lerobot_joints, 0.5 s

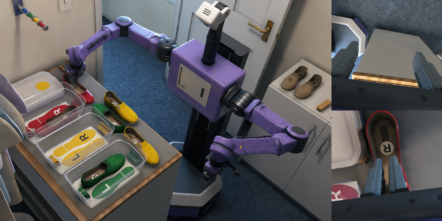R joints 87 87 93 100 -67 -114 -40, 446 -539 884, 0 -25 -97, -100 -1 0, 13. L joints 155 80 38 115 -36 -120 -18, 418 379 980, 0 0 -100, 100 0 0, 94. Torso joints 673. Base. Camera 1214 729 2204, -54 -43 -72, -71 70 11
{"right_j1.pos": 86.8, "right_j2.pos": 87.3, "right_j3.pos": 92.9, "right_j4.pos": 100.5, "right_j5.pos": -67.1, "right_j6.pos": -113.7, "right_j7.pos": -40.5, "right_grip.pos": 14, "left_j1.pos": 154.7, "left_j2.pos": 79.7, "left_j3.pos": 37.9, "left_j4.pos": 115.3, "left_j5.pos": -35.6, "left_j6.pos": -119.6, "left_j7.pos": -17.8, "left_grip.pos": 100, "t1.pos": 672.6, "forward.pos": 0.0, "left.pos": 0.0, "turn_left.pos": 0.0}

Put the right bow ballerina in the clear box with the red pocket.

{"right_j1.pos": 84.5, "right_j2.pos": 87.1, "right_j3.pos": 89.6, "right_j4.pos": 98.9, "right_j5.pos": -71.9, "right_j6.pos": -105.9, "right_j7.pos": -43.8, "right_grip.pos": 42, "left_j1.pos": 154.7, "left_j2.pos": 79.7, "left_j3.pos": 37.9, "left_j4.pos": 115.3, "left_j5.pos": -35.6, "left_j6.pos": -119.6, "left_j7.pos": -17.8, "left_grip.pos": 100, "t1.pos": 672.6, "forward.pos": 0.0, "left.pos": 0.0, "turn_left.pos": 0.0}
